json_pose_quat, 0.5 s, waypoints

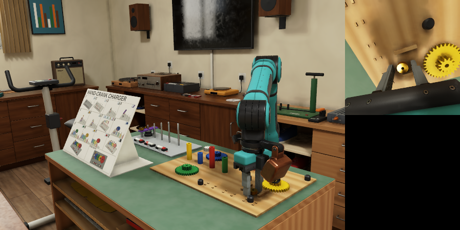R 777 479 23, -1 0 -100, -100 4 1, 40. Camera 1467 1043 446, -58 -79 -22, -80 60 -4
{"arm": {"position": [0.777, 0.479, 0.023], "rotation": [0.001, 0.694, -0.720, -0.003], "gripper": 0.040}}

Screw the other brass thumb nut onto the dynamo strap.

{"arm": {"position": [0.776, 0.469, 0.042], "rotation": [0.002, 0.695, -0.719, -0.003], "gripper": 0.000}}
